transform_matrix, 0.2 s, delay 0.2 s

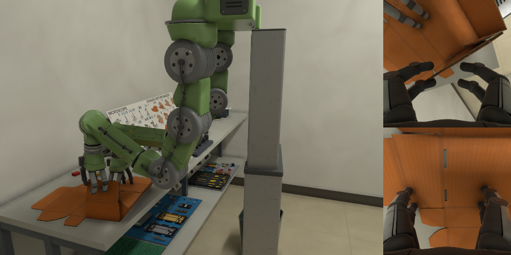R 479 -90 14, 1 0 -100, -4 100 0, 126, tips 18 -75 146, 18 74 147, -18 74 147, -18 -74 147. L 469 118 116, 13 -7 -99, -77 62 -14, 44, tips 18 29 130, 18 -31 131, -18 -29 130, -18 29 131. Base. Camera -128 992 596, 25 -94 -25, -97 -25 -2
right matrix: -0.999 -0.038 0.006 0.479 -0.038 0.999 0.003 -0.090 -0.007 0.003 -1.000 0.014; gripper: 0.126; thumb: 0.018 -0.075 0.146; index: 0.018 0.074 0.147; middle: -0.018 0.074 0.147; ring: -0.018 -0.074 0.147
left matrix: -0.627 -0.768 0.130 0.469 -0.779 0.624 -0.065 0.118 -0.031 -0.142 -0.989 0.116; gripper: 0.044; thumb: 0.018 0.029 0.130; index: 0.018 -0.031 0.131; middle: -0.018 -0.029 0.130; ring: -0.018 0.029 0.131
base: 0.000 0.000 0.000

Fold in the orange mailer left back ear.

right matrix: -0.999 -0.045 0.003 0.474 -0.045 0.999 0.004 -0.092 -0.003 0.004 -1.000 -0.004; gripper: 0.118; thumb: 0.018 -0.060 0.151; index: 0.018 0.060 0.152; middle: -0.018 0.071 0.148; ring: -0.018 -0.070 0.148
left matrix: -0.670 -0.732 0.125 0.494 -0.742 0.667 -0.069 0.186 -0.033 -0.138 -0.990 0.127; thumb: 0.018 0.030 0.130; index: 0.018 -0.030 0.130; middle: -0.018 -0.030 0.130
base: 0.000 0.000 -0.001
